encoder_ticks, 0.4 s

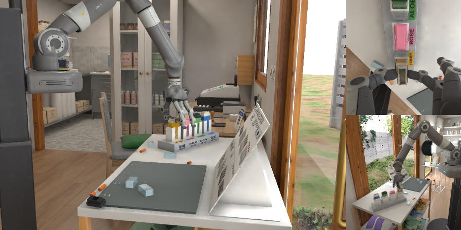R joints -8 45 -11 106 2 35 53, 588 -20 131, 0 -4 -100, 33 -94 4, 20, tips 0 -25 156, 30 94 176, 0 18 159, -30 95 176. Torso joints 892. Base. Camera -69 -1455 438, 41 90 -17, 91 -41 1
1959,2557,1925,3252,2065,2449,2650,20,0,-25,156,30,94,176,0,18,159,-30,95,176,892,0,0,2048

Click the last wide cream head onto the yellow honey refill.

1956,2547,1922,3256,2061,2458,2650,5,0,-13,151,30,94,176,0,-3,149,-30,94,176,892,0,0,2048
